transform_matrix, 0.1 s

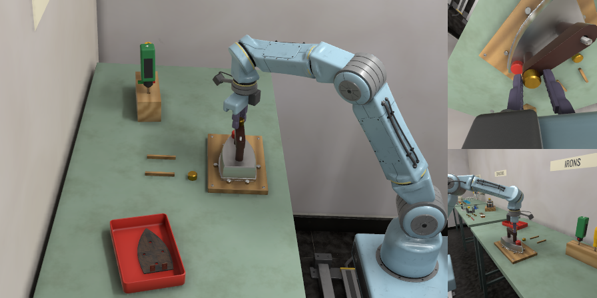R 516 -247 137, -1 0 -100, 51 86 -1, 31. Base. Camera 665 1418 1165, -5 -83 -56, -100 2 6
matrix: -0.862 0.508 -0.012 0.516 0.508 0.862 -0.002 -0.247 0.010 -0.008 -1.000 0.137; gripper: 0.031
base: 0.000 0.000 0.000

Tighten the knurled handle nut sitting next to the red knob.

matrix: -0.999 0.052 -0.004 0.522 0.052 0.999 -0.001 -0.249 0.004 -0.001 -1.000 0.138
